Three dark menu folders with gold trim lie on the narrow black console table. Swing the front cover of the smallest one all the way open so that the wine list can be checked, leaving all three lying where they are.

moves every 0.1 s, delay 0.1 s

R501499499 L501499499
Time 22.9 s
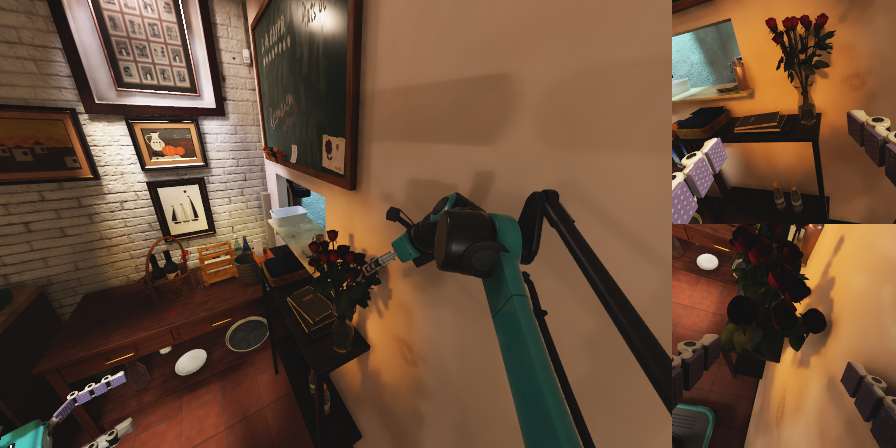C522 R532581379470573561585491552116e526565242 L394626323569507572573497431116e427568233

L505500505
L511503513500500501500
L520508527501499503500
L529513540501499504497
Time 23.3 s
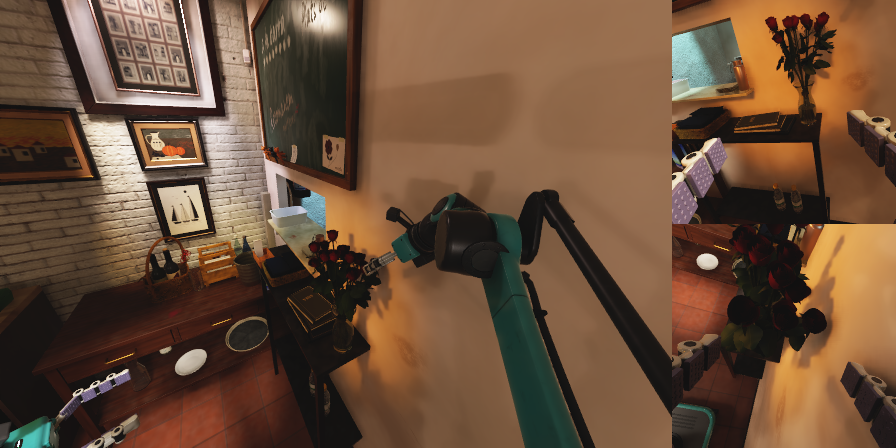C522 R532581379471573561585491552116e526565242 L397627327569507572573498431116e427568235

L536516550501498505500
L539518554501498505493
L541518555501498505500
L540518555501498505492
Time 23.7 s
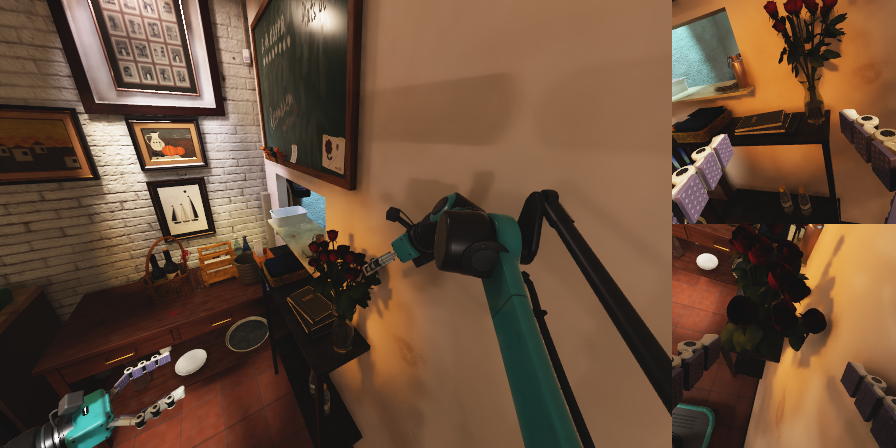C522 R532581379471573561585491552116e526565242 L408633343567510573574502432106e428569240

L540519555501498505500
L540519555501498505492
L540520555501498505500
L541520555501499505492
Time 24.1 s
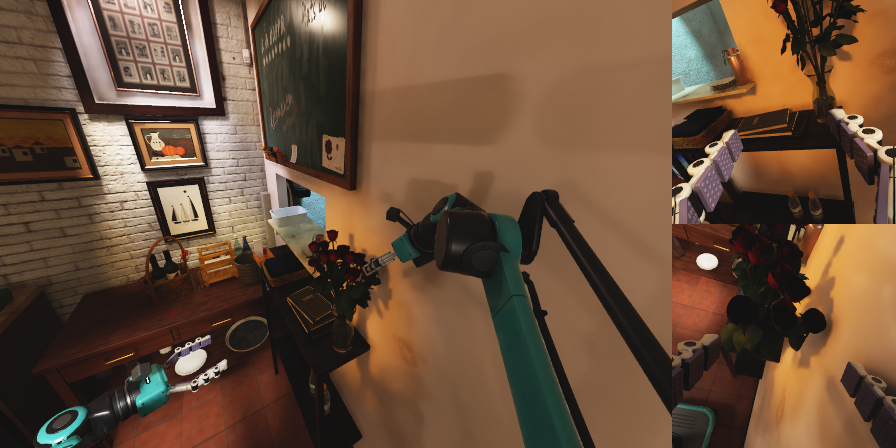C522 R532581379471573561585491552116e526565242 L419639359566512575574507433090e429571247

L541520555501499505500
L541520555501498505493
L540521554502498505500
L540521554502498505492
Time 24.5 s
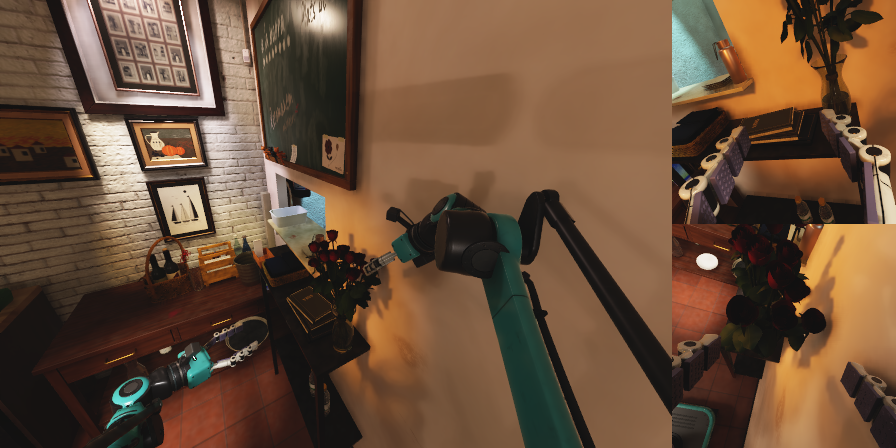C522 R532581379471573561585491552116e525565242 L432646377564515575575511434074e431575257

R500498498 L540522554501498505500
L541522554501498505492
L541523553501498505500
L541523553501498505496
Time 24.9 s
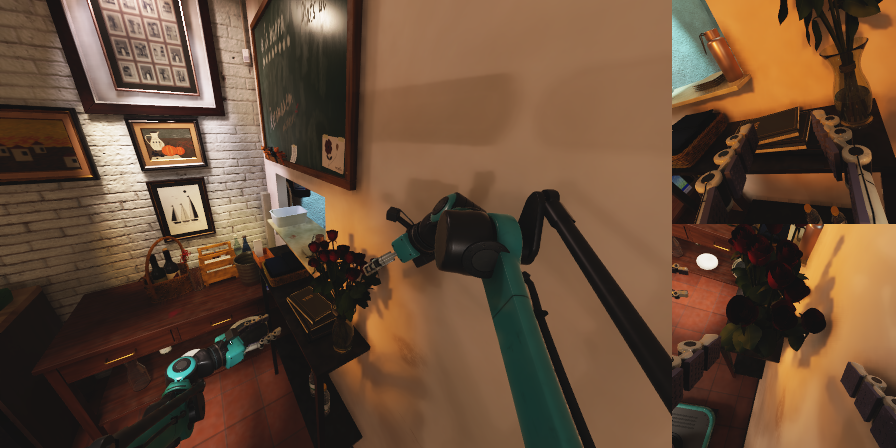C522 R532581379471573561585491552116e525565242 L447654397562517577575517436058e435583271

L540524552501498505500
L540524552501498505500
L540525552501498505500
L541526551501498505500
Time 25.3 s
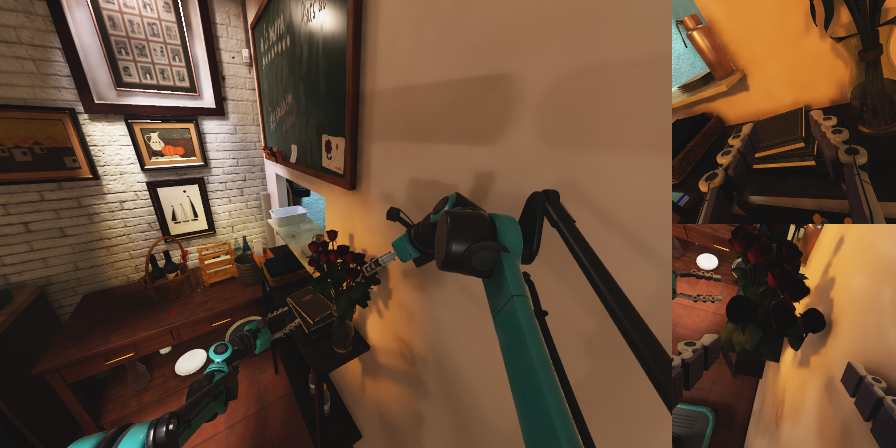C522 R532581379471573561585491552116e525565242 L458661412560519578575521437054e438590279

L541526551501498505500
L541527550502498505500
L540528550502498504500
L540529549501498504500
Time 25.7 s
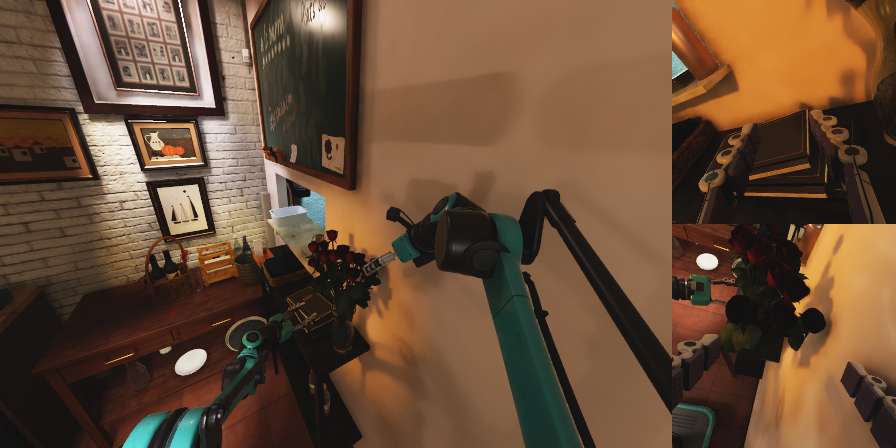C522 R532581379471573561585491552116e525565241 L471671429557522579575526439054e444602290

L537528545
L533524538
L526519529
L519514521
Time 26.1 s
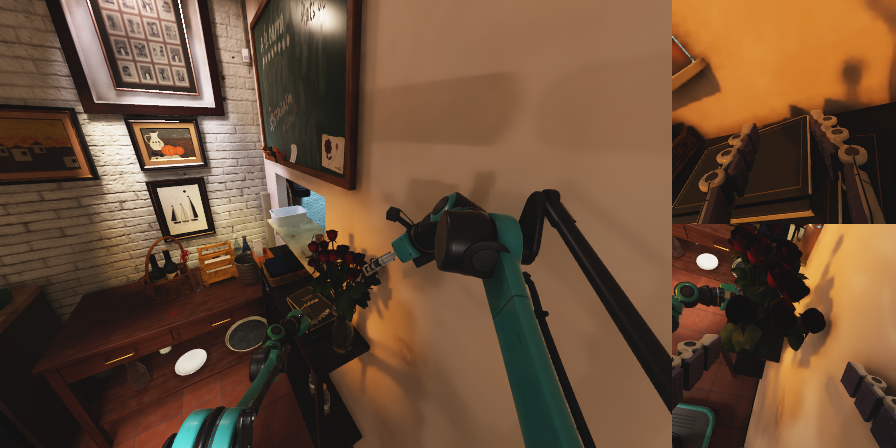C523 R532581379470573561585491552116e525565241 L483680443556523580574528440054e450617298

L512508513
hold
L502500502
hold
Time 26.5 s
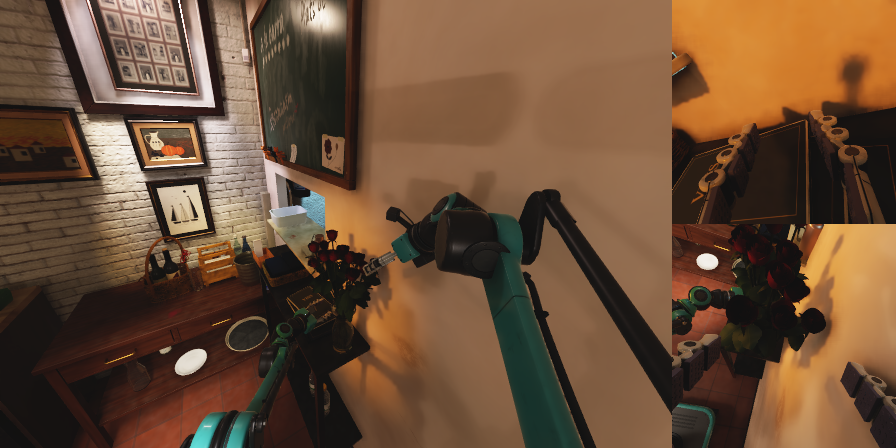C523 R532581379470573561585491552116e525565241 L487683448556523580575528440054e453626301

hold
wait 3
L499497497
L499496497
L499496497
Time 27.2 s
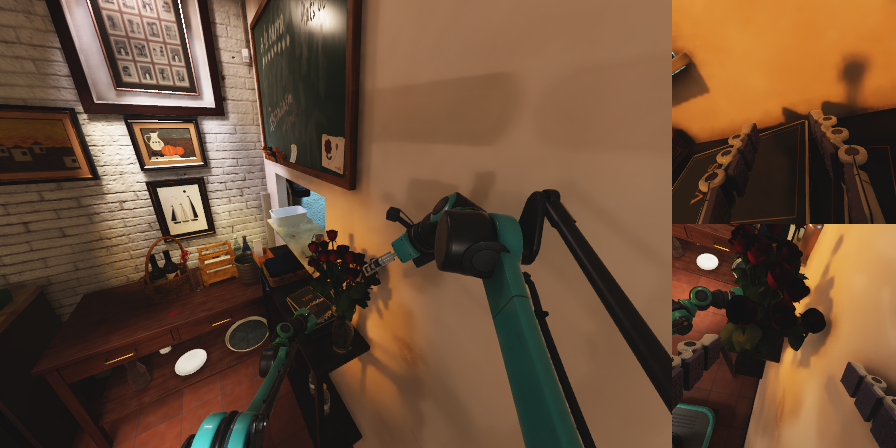C523 R532581379470573561585491552116e525565241 L487683449556523580575528440054e453626302

hold
hold
hold
L500504502501501500500
L501510506
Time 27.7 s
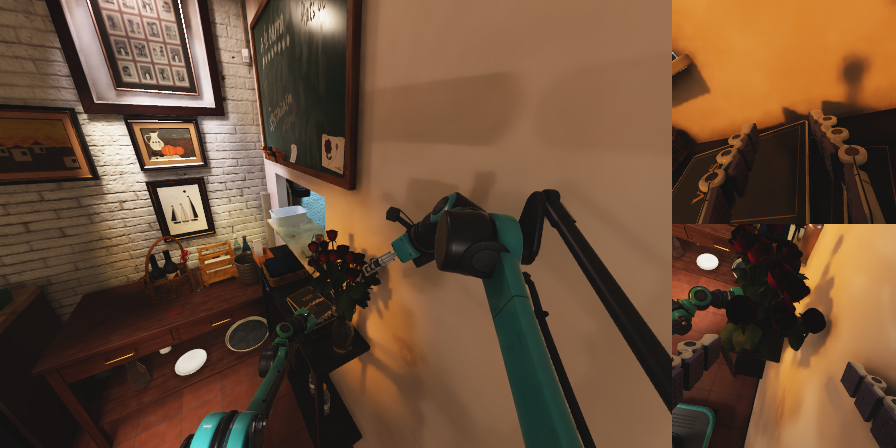C523 R532581379470573561585491552116e525565241 L487683448556523580575528440054e453625301

L501513509
L501511509
L499506507
L498502505
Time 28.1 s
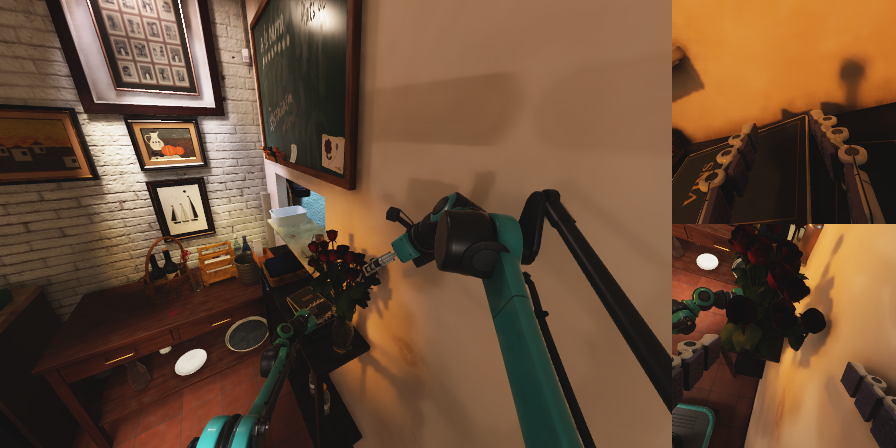C523 R532581379470573561585491552116e525565241 L488687451556522580574529439054e453632303

L497499503502500501500
L498497501504501503500
L499495500508502508500
L500493499512503512500
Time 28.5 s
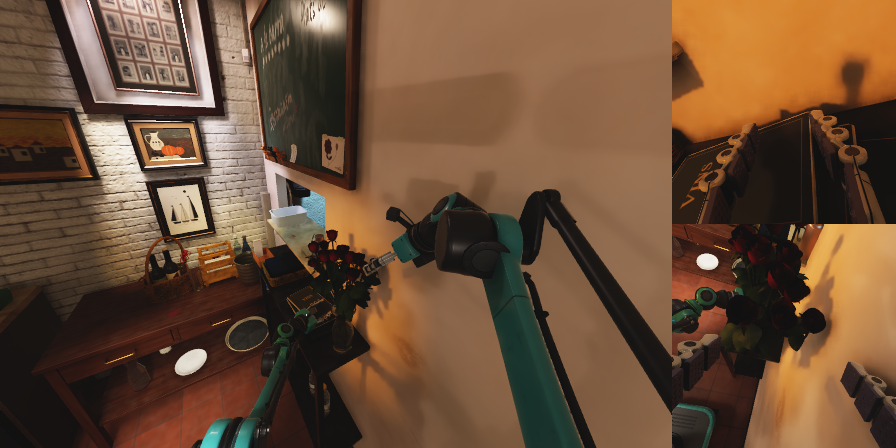C523 R532581379470573561585491552116e525565241 L487688453556521580573532440054e452635304

L501491498515504516500
L502490497517505517500
L502490497518504518500
L502490497518504517500
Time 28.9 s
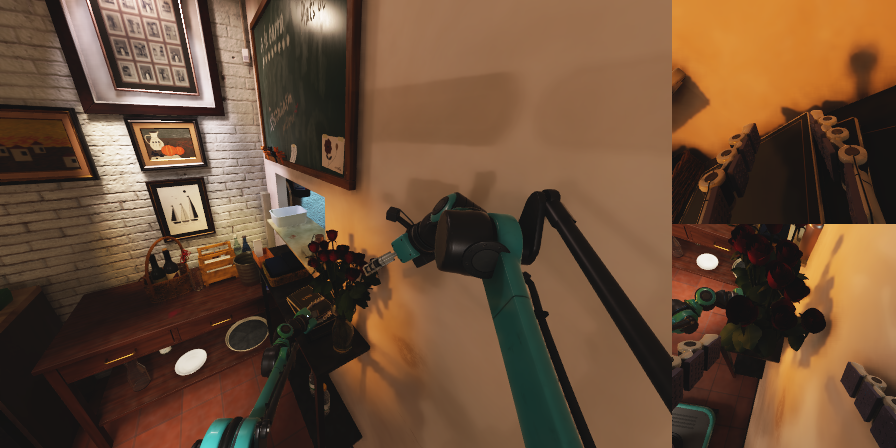C523 R532581379470573561585491552116e525565241 L488686453557518580563553443054e453634304

L502491497518504517500
L502491496519504517500
L502492495519503517500
L502492495519502516500
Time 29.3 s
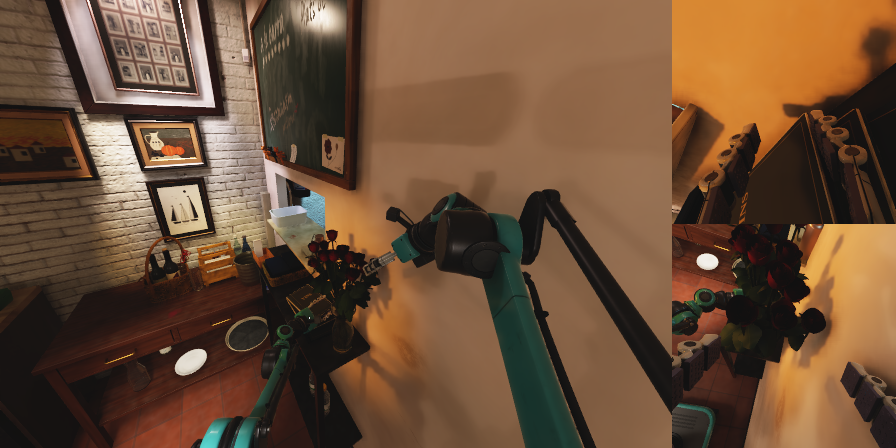C523 R532581379470573561585491552116e525565241 L488683452557513581549574454054e453634304

L501492495516501510500
L500490496512499503500
L497488496508495495500
L494484495506491490500
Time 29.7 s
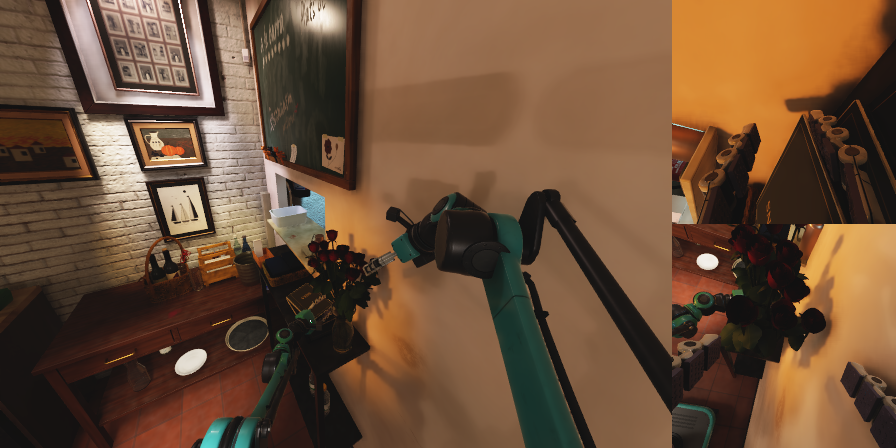C523 R532581379470573561585491552116e525565241 L489682451557506582540585466054e453634304

L491481493504488485500
L489479492503486482500
L486477491500485481500
L483477490498484482500
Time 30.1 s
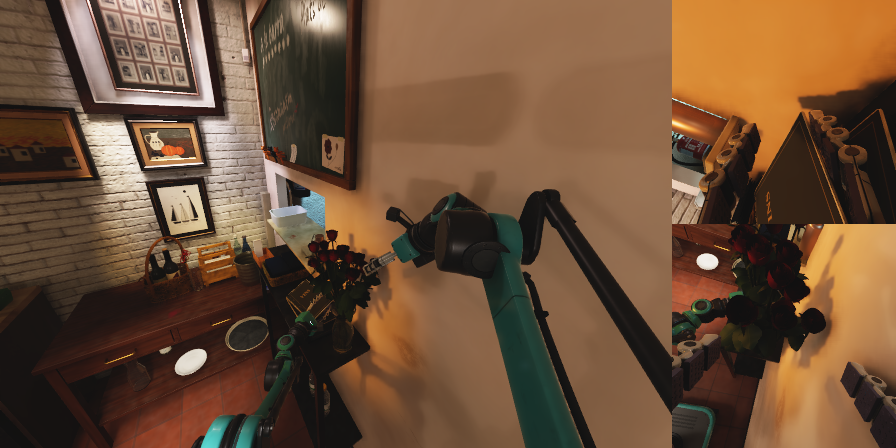C523 R532581379470573561585491552116e525565241 L487676450547494588554581476054e455630303

L482478488496483482500
L482481487496484484500
L487487489496488488500
L492493493
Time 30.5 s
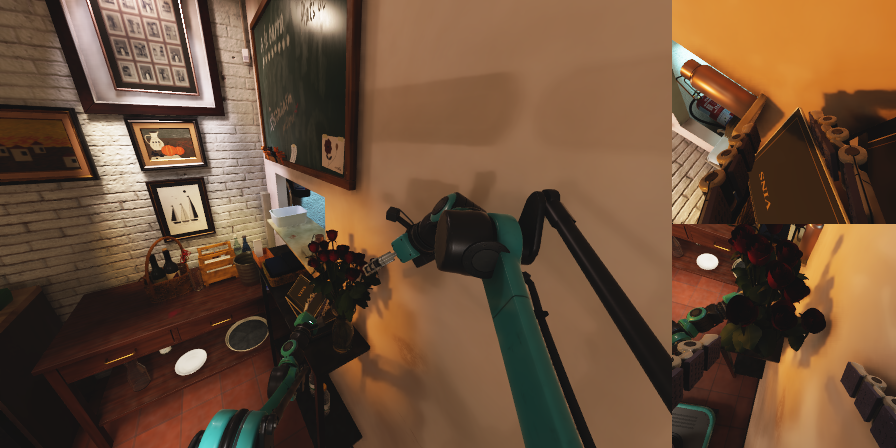C523 R532581379470573561585491552116e525565241 L481670447529489595573567485054e458621300

hold
hold
hold
hold
